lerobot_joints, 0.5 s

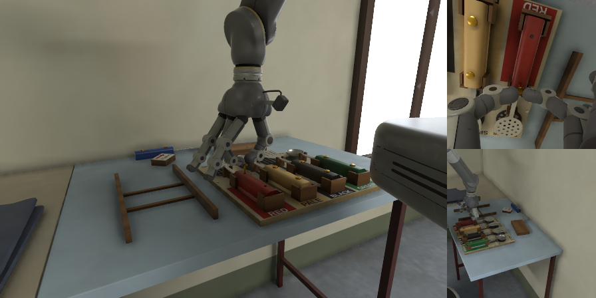R joints -36 22 8 124 -10 40 -91, 365 315 72, -4 5 -100, -56 83 6, 4, tips 0 -16 159, 30 110 168, 0 12 161, -30 113 166. Torso joints 718. Camera -166 371 248, 97 -2 -26, -3 -100 -2
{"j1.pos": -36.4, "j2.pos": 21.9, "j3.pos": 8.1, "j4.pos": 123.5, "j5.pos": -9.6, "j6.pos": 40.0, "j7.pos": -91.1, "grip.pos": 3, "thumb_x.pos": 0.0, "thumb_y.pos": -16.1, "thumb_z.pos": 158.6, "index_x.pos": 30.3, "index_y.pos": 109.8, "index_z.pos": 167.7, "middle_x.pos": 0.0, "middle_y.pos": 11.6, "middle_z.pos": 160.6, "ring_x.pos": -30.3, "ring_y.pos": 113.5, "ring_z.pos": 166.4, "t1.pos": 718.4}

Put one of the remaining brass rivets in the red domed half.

{"j1.pos": -36.4, "j2.pos": 22.8, "j3.pos": 8.1, "j4.pos": 123.7, "j5.pos": -9.4, "j6.pos": 38.7, "j7.pos": -90.7, "grip.pos": 0, "thumb_x.pos": 0.0, "thumb_y.pos": -13.3, "thumb_z.pos": 157.3, "index_x.pos": 30.3, "index_y.pos": 109.9, "index_z.pos": 167.6, "middle_x.pos": 0.0, "middle_y.pos": 8.2, "middle_z.pos": 158.2, "ring_x.pos": -30.3, "ring_y.pos": 117.6, "ring_z.pos": 163.0, "t1.pos": 718.3}
